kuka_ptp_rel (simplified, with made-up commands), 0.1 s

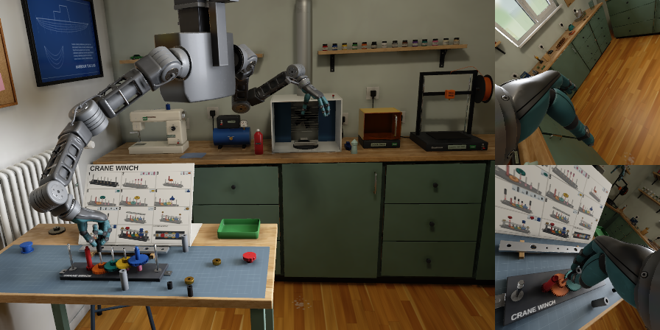R joints -40 52 33 57 100 -94 -138, 110 -660 111, 0 6 -100, 16 98 6, 5, tips 15 38 123, 24 58 125, 6 57 125, -10 43 55. L joints -39 28 50 144 56 -82 -1, 303 439 354, 0 0 -100, -100 0 0, 96, tips 15 12 123, 21 -106 124, 4 -106 125, -13 -107 122. Torso joints 568. Base. Camera 1159 -1285 660, -57 77 -28, 81 58 -5

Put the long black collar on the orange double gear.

R: GRIP(0.0)
